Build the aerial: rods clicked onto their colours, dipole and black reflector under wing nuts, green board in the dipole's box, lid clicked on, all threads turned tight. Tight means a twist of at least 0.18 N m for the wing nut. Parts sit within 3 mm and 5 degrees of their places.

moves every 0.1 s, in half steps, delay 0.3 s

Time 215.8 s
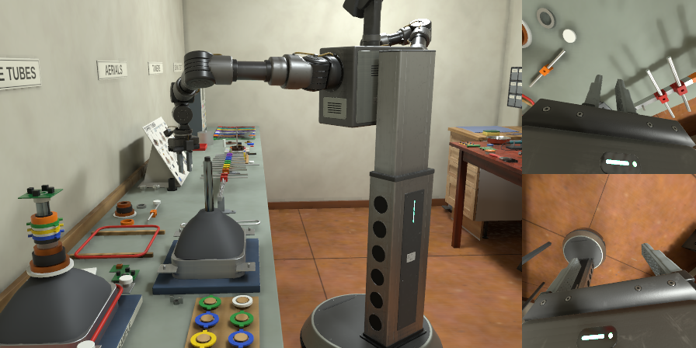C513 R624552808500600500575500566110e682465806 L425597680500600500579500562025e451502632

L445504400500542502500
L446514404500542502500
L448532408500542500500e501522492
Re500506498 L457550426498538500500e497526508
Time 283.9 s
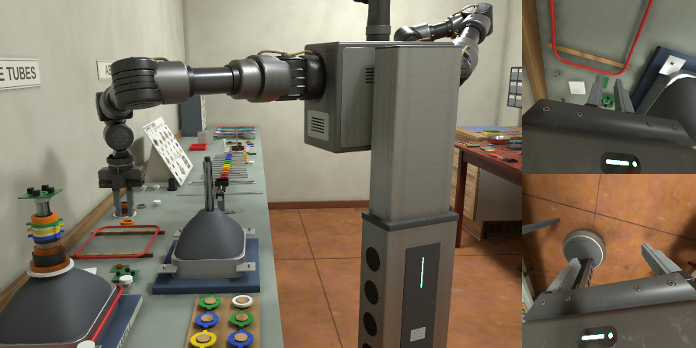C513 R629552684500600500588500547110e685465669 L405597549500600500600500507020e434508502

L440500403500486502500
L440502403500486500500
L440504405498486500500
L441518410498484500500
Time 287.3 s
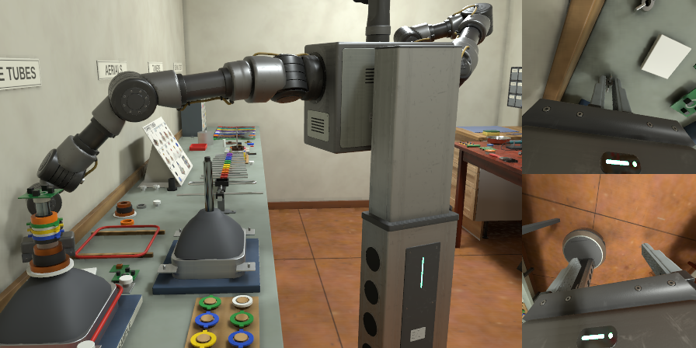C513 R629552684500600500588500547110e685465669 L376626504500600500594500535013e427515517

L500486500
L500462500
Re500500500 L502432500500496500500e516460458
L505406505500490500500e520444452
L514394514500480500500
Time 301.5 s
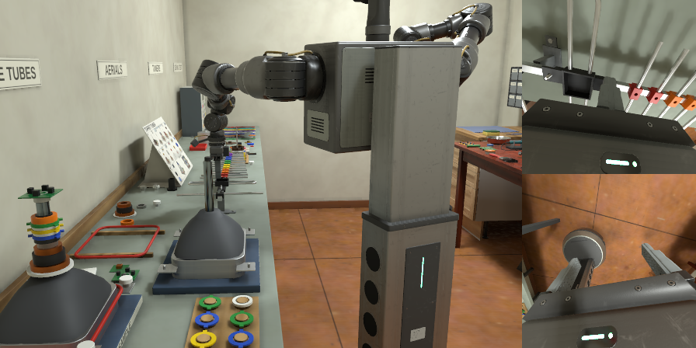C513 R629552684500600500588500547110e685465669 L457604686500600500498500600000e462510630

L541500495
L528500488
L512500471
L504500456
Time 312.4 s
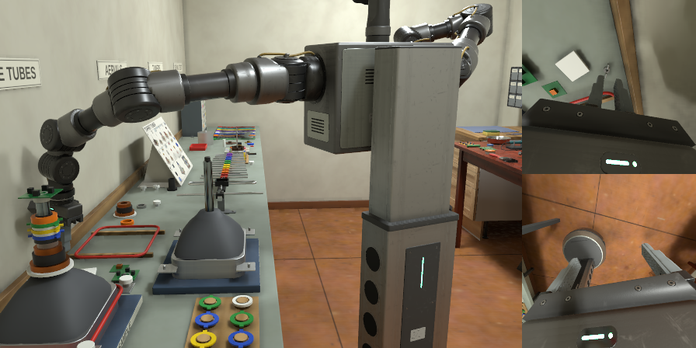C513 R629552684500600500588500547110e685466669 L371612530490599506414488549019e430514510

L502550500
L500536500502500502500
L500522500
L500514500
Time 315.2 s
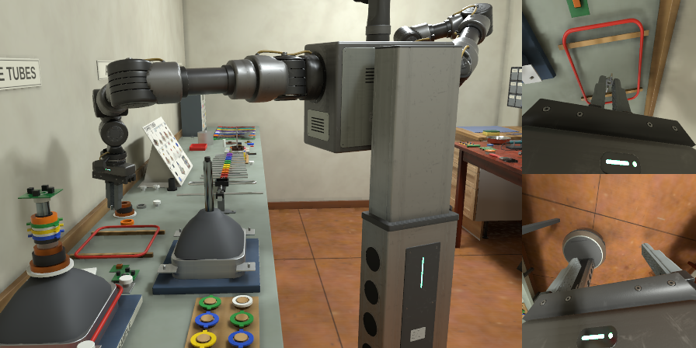C513 R629552684500600500588500547110e685465669 L397596567492600504406491533012e429508512

L570500598499490496500
Re500500498 L570498598500490498500e480502592
L572500598500488498500e483496601
L570498598500488498500
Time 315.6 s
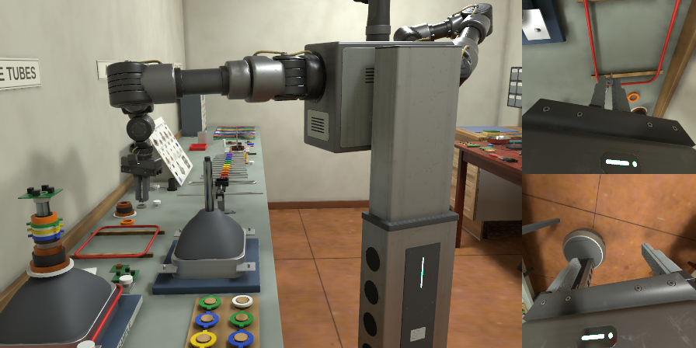C513 R629552684500600500588500547110e685465669 L411596587494600503404493526012e424509526

L571500600499488496500e495490612
L572502598499490496500e503478617
L570500598501490496500e511474616
L568498598500488498500e517480615
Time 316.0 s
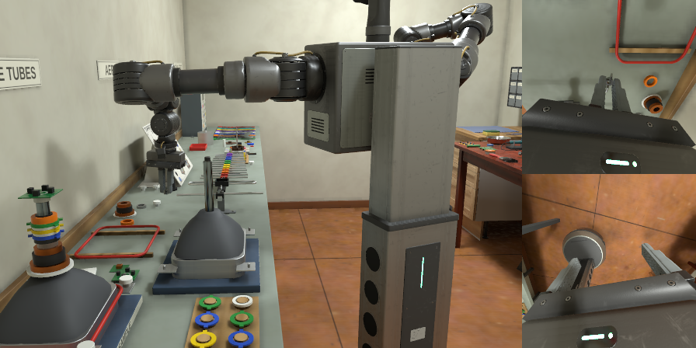C513 R629552684500600500588500547110e685465669 L426596607495600502402494518012e421509546

L570498596500488498500e527484617
L572500598500490498500e535482618
L570500598499490496500e542488612
L568500598499490496500e546496607
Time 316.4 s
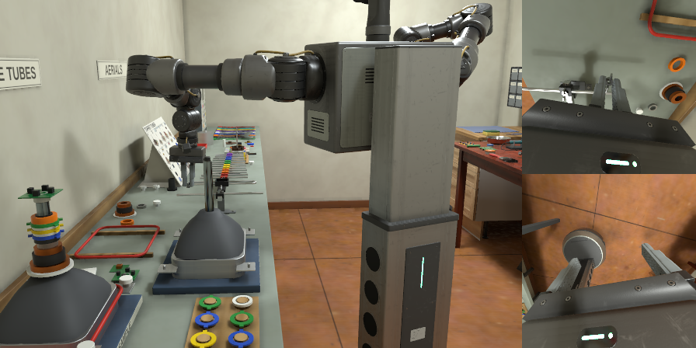C513 R629552684500600500588500547110e685465669 L440596627497600501401497510012e422505570

L563500587500490498500
L555502574500490498500
L541508554
L529512542500496498500
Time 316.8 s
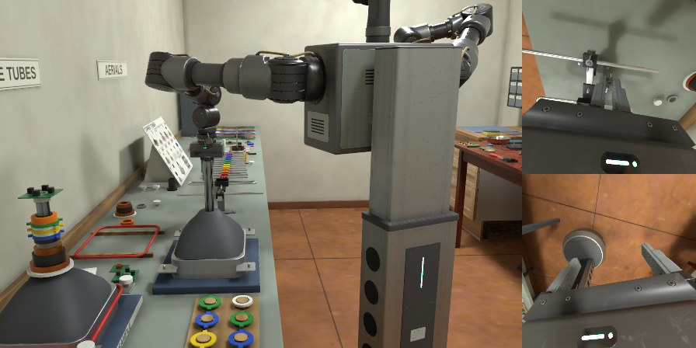C513 R629552684500600500588500547110e685466668 L454596647499600500400499503012e430503594

L517516524
L507520509500498500500
L500516500
L500510498
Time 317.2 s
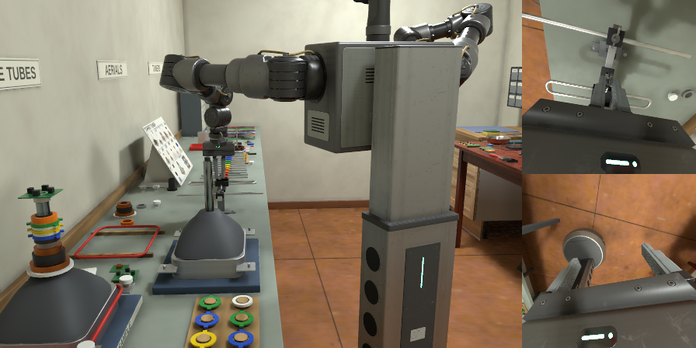C513 R629552684500600500588500547110e685465669 L462598658500600500400500499012e438505606

L500504500
L500502500
hold
hold
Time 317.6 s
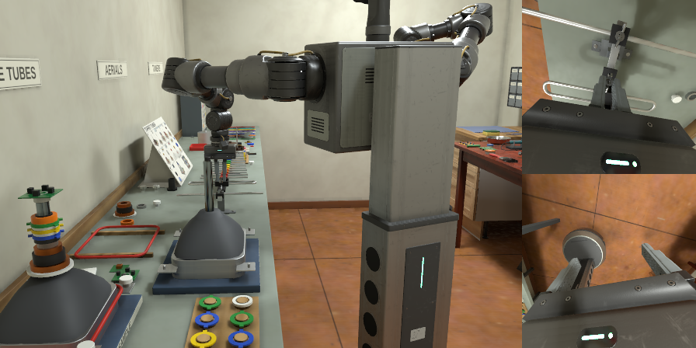C513 R629552684500600500588500547110e685465669 L463601658500600500400500498012e439507608

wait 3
L500504500
L500510500
L500516500
L500516500
L500514500
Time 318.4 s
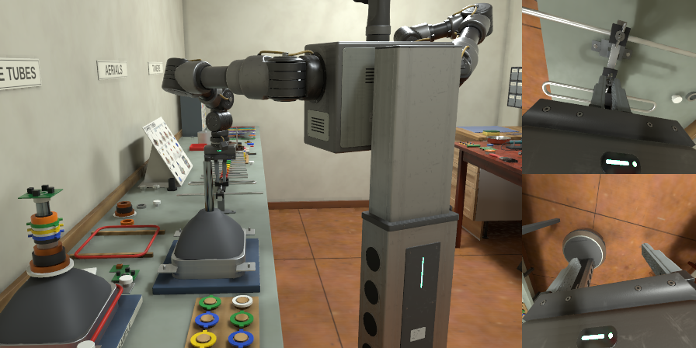C513 R629552684500600500588500547110e685465669 L462601658500600500400500498012e439507608

L500510500
L500510498
L500508498
L500506500
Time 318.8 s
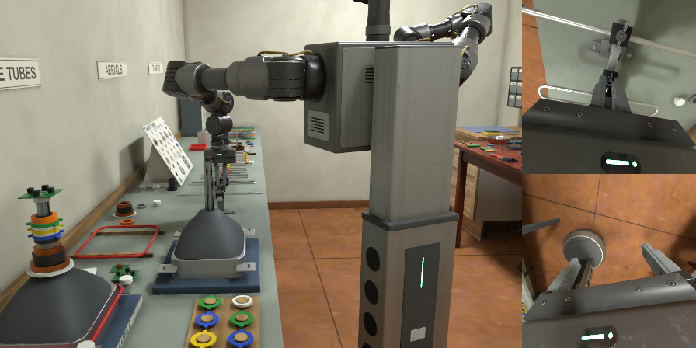C513 R629552684500600500588500547110e685465669 L462604658500600500400500498012e440509609

hold
hold
hold
L500504498500544500500e502490502
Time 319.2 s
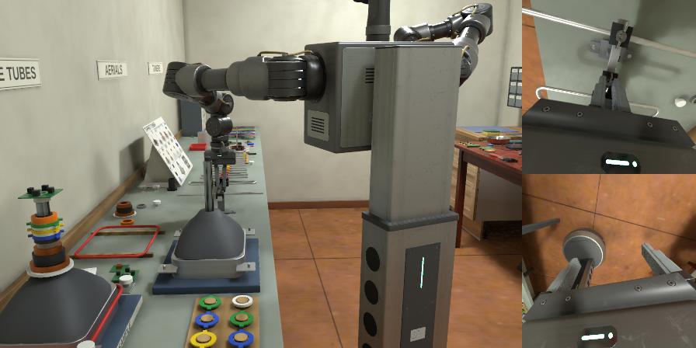C513 R629552684500600500588500547110e685465669 L462605658500600500400500498012e440510609

L500504498500586500500
L500504500500610500500
L500504500500614500500e505482507
L500504500500614500500
L500504500500612500500
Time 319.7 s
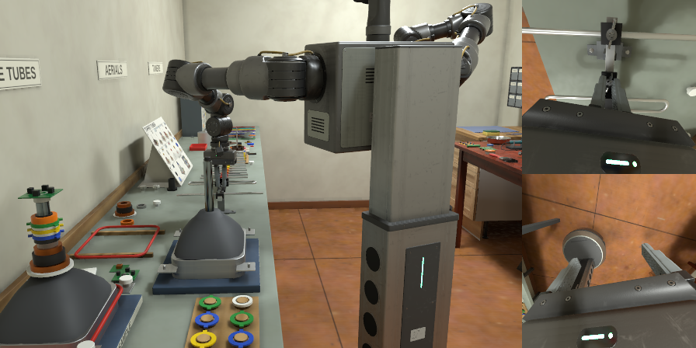C513 R629552684500600500588500547110e685465669 L462605658500600500403500526012e440508609

L500504500500614500500e509480509
L500504500500606500514
L500504500500570500500
L500504500500530500500
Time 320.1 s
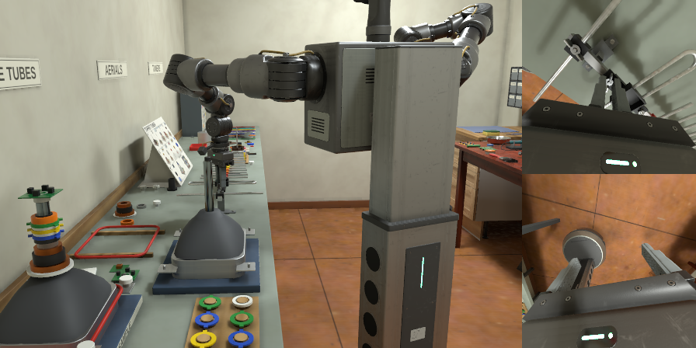C513 R629552684500600500588500547110e685465669 L462605658500600500442500581012e441505610

hold
L500496500
L500482500
L500470498500500500474
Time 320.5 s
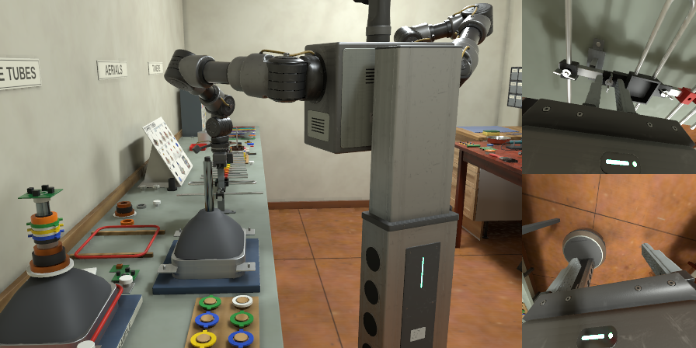C513 R629552684500600500588500547110e685465669 L463606658500600500497500600024e442502611

L500476484
L500488472
L499498474
hold
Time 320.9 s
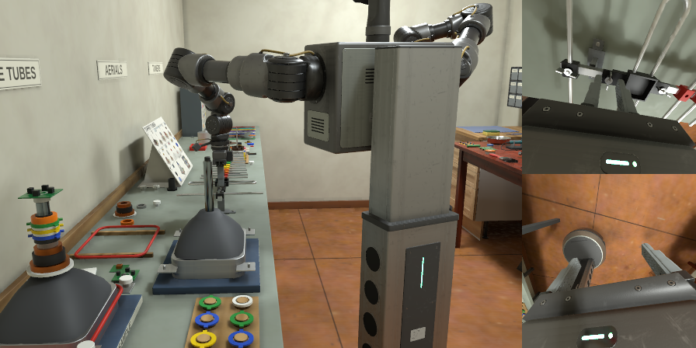C513 R629552684500600500588500547110e685465669 L463603658500600500498500600026e441500611

hold
hold
hold
hold
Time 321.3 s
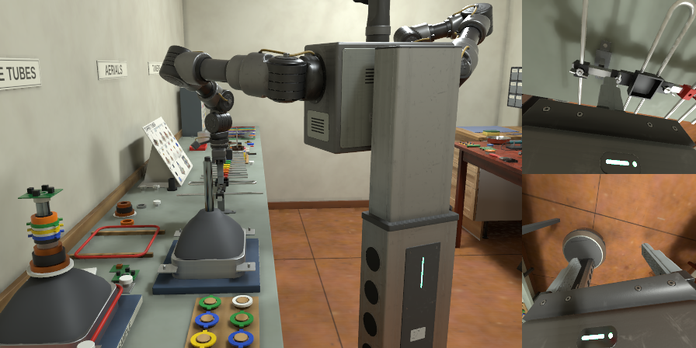C513 R629552684500600500588500547110e685465669 L462602654500600500498500600000e439499607

hold
hold
L500510500
L498518500
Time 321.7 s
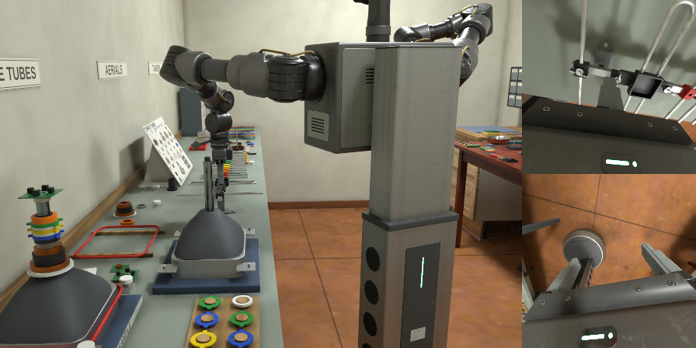C513 R629552684500600500588500547110e685465669 L463602654500600500498500600000e439499608

L488514498
L480504501
L477500505e498494498
L484500514
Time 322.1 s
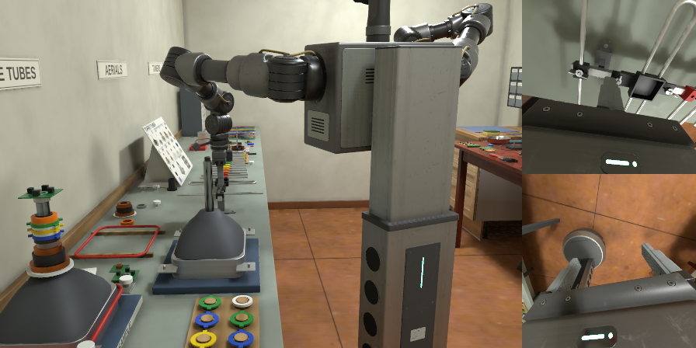C513 R629552684500600500588500547110e685465669 L462604654500600500498500600000e439501608

L492500531
L498502542
L502500543
L512500530
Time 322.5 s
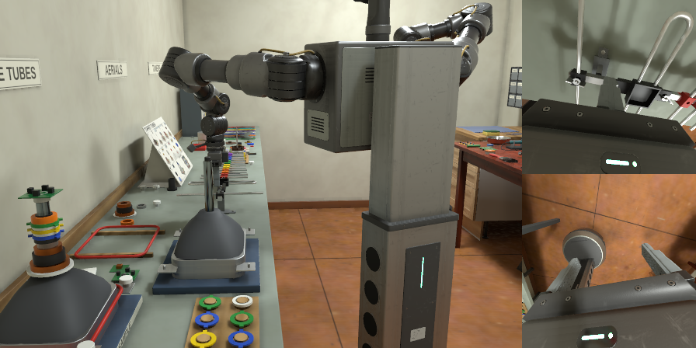C513 R629552684500600500588500547110e685465669 L458604655500600500498500600000e439500608

L529500512
L544500502
L543498494
L530498488
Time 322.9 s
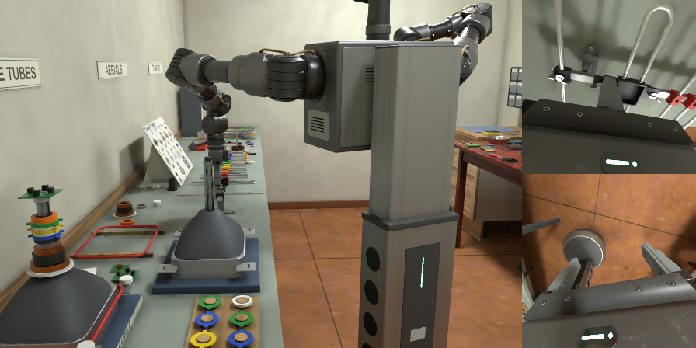C513 R629553685500600500588500547110e685465669 L459604662500600500498500600000e443501613

L512500471
L502500456
L494500457
L486500470
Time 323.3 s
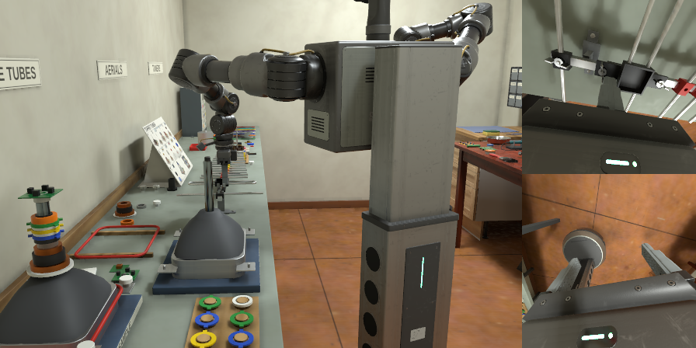C513 R629552684500600500588500547110e685465669 L466604661500600500498500600000e444501614

L469500488e486494482
L458500496e492492487
L457500504
L472500512
